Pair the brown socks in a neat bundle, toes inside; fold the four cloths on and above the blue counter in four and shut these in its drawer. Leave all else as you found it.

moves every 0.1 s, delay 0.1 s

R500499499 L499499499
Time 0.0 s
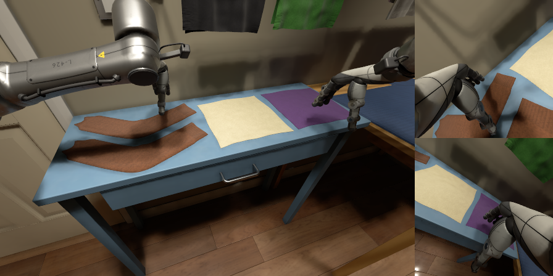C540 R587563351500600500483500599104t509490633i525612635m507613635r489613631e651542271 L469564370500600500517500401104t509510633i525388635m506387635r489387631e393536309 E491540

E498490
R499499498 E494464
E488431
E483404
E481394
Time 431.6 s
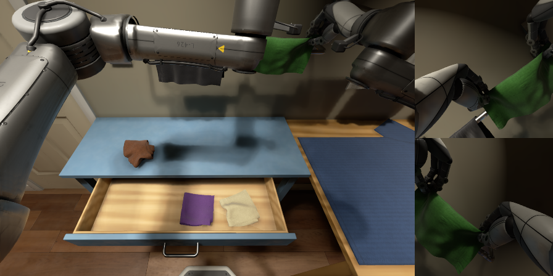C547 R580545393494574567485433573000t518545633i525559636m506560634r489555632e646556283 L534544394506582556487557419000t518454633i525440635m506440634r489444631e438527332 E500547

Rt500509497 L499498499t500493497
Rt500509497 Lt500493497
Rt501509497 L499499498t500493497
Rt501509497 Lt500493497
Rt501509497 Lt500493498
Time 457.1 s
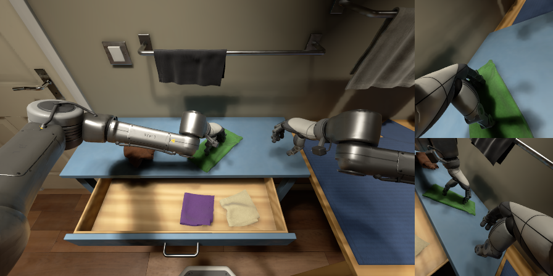C547 R568616349494599511453487587047t513519634i525582635m507582635r489583632e653558267 L510644371501600501443502418085t510500634i525398636m506399636r488398631e411571326 E500547

L498502501500487501500e508506501
L498501501499486501500
L498501501500486500500
L497501500500486500500
L497501500500485500500
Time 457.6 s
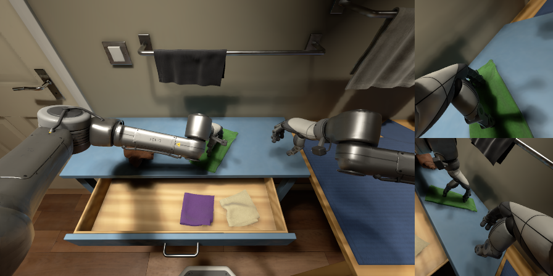C547 R568616349494599511453488587047t513519634i525582635m507582635r489583632e653558267 L509644372501600501464502407086t510500634i525398636m507398635r488398631e414575326 E500547

L498501500500485500500
L498501500500485501500e513506502
L498501500500485501500m500501501
L498501500500485500500
L498501500500486500500
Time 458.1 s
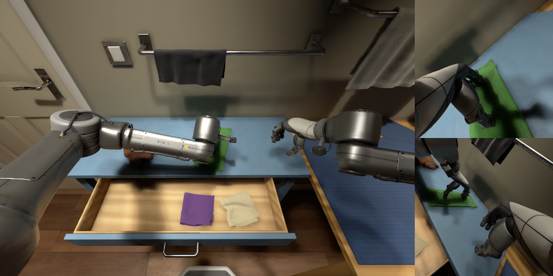C547 R568616349494599511453487587047t513519634i525582635m507582635r489583632e653558267 L509644372500600501490501401086t510500634i525398636m507398635r488398631e419579326 E500547

L498502500499487501500e512503502
L498502499499488500500m499501500
L498502499500489500500
L498501500500490500500
L498501500499492501500
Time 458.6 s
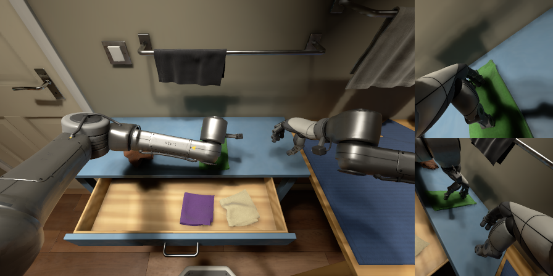C547 R568616349494599511453487587047t513519634i525582635m507582635r489583632e653558267 L508643373500600502511502401086t510500634i525398636m507398635r488398631e424581326 E500547

L498501499499494501500
hold
hold
hold
L499501499500501500500
L499501499500504500500
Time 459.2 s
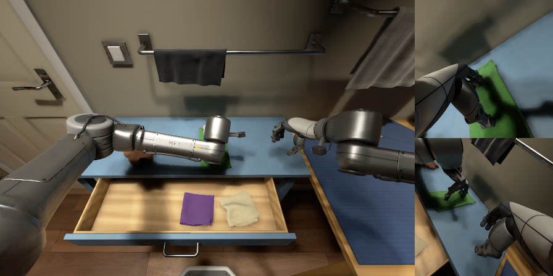C547 R568616349494599511453487587047t513519634i525582635m507582635r489583632e653558267 L508643373499600501518501402085t510500634i525398636m507398635r488398631e426582327 E500547

L499501499499505499500m499500500
L499501499499505499500
hold
Lm501500501
L499501499500501500500
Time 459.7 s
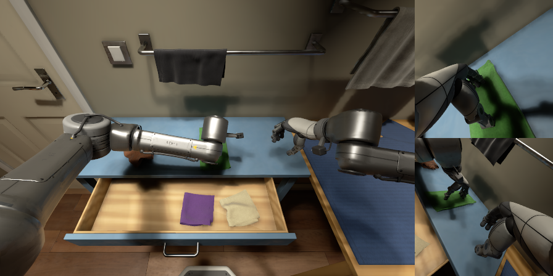C547 R568616349494599511453487587047t513519634i525582635m507582635r489583632e653558267 L508643373500600501511501401085t510500634i525398636m505399635r488398631e425581326 E500547

Lm502499501
hold
Lt500499500i500501500m501501500r500501500
L499497499t500496501r500504500
L499491498t500491501i500503501m500502500r500505500
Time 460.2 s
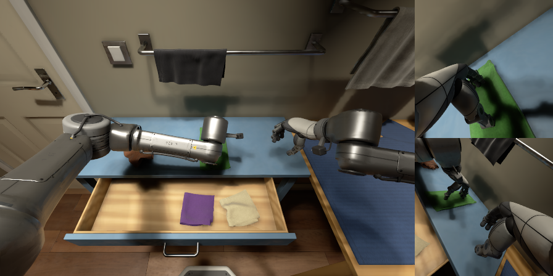C547 R568616349494599511453488587047t513519634i525582635m507582635r489583632e653558267 L508643373500600501511501401085t510499634i525399636m506398635r488398631e424581326 E500547

L499486497t500488501i499506501m500504500r500504500e499490503
L499483496t500494500i500503500m500502500
L499485496t499505499i500496499r500499500
L499489495500501500500t499506499i500498499m500501500r500499500
L499494494t499502500i500499500
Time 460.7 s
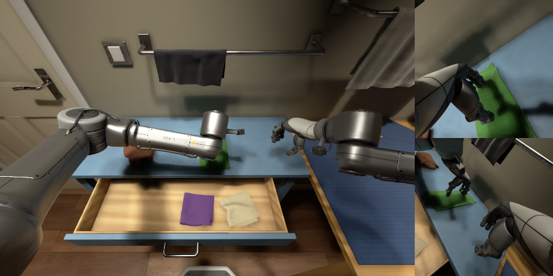C547 R568616349494599511453487587047t513519634i525582635m507582635r489583632e653558267 L508637371500600501510501401076t511493634i525400636m506402636r489402631e423578327 E500547

L499498492501501500500t500494500i500503500m500502500r500502500
L499500488502501500500t500499500i500502500m500502500
L499500485503501500500t500500499i500503500m500503500r500503500
L499500482504501500500i500499500m500501500
L499500480505502500500t500495500i500502500m500501500r500503500e498504498
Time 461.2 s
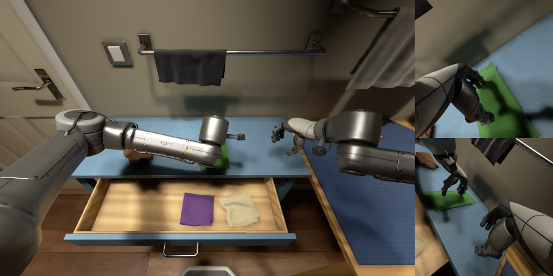C547 R568616349494599511453488587047t513519634i525582635m507582635r489583632e653558267 L508636366500600505508505400072t512492634i525403636m506405636r489404631e422579327 E500547

L499501479505502500500t500499500i500500499m500501500r500501500e498504498
L499501478505502500500t500498500i500503500m500504500r500502500e499506498
L499502477505502501500i500505500r500502500e500509497
L499501477506502501500t500495500i500503500m500501500r500503500e501509497
R499499499500500500500 L498501477506502500500t500499500m500501500r500501500e501508497
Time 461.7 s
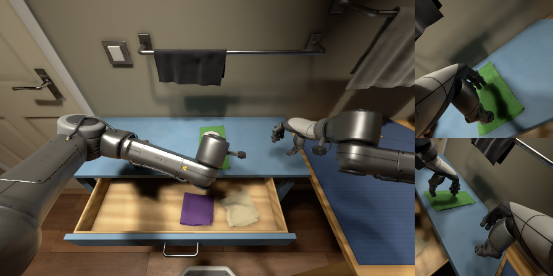C547 R568616349494599511453488587047t513519634i525582635m507582635r489583632e653558267 L508637355499599515505515401066t512490634i525407635m506408636r489408631e421582325 E500547

L498501478505501500500t500498500i500502500m500503500r500503500e502506498
L499502480505501500500t500499500i500502500m500501500
L499502482504502501500t500494500i500504500m500502500r500503500
L499502484504502501500t500498500m500503500r500502500
L499501487503501500500t500499500i500501500m500501500
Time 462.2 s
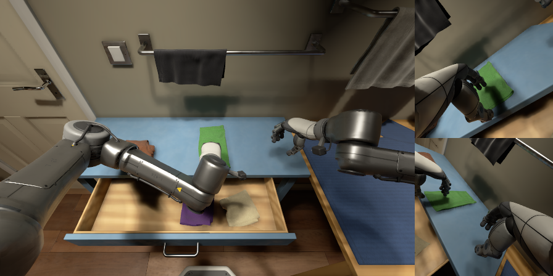C547 R568616349494599511453488587047t513519634i525582635m507582635r489583632e653558267 L508638345499597524501524403058t513485634i525411635m506410636r489411631e421586324 E500547

L499500492t500495500i500504500m500503500
Lt500501500i500502500m500501500
L499499499
hold
hold
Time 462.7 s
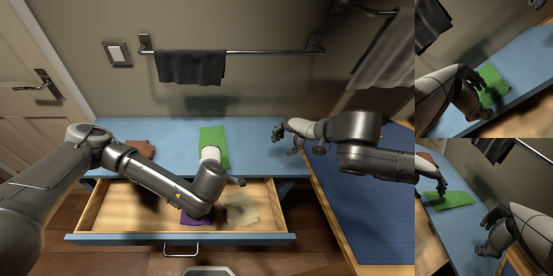C547 R568616349494599511453488587047t513519634i525582635m507582635r489583632e653558267 L508638343500597526501526403055t513485634i525413635m506413636r489412631e422588323 E500547

hold
L499499500
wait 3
L499502499
L500505499
L501509499
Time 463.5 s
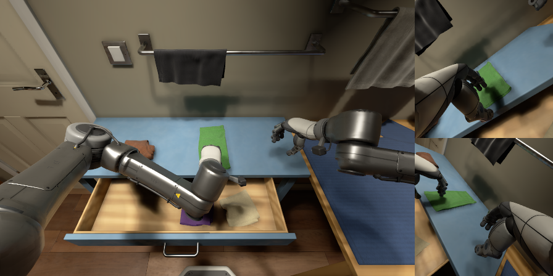C547 R568616349494599511453488587047t513519634i525582635m507582635r489583632e653558267 L508639343500597526501526403056t513485634i525413635m506413636r489412631e422588323 E500547

L501511499
L501511499e503504499
L501510499e503502500
L500509499501500500500
L500507499t500498500i500502500m500502500r500502500
